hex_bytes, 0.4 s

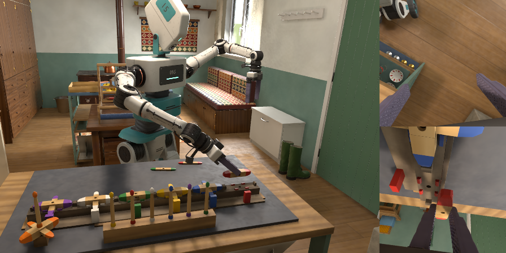R 203 523 1056, 72 67 20, -26 0 97, 25. L 396 371 1726, 0 100 0, 58 0 81, 128. Base. Camera 630, 1 31 95, 100 -3 0

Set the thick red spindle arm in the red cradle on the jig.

8CA64F8B08147F4800FF4800800800800800800000800800800
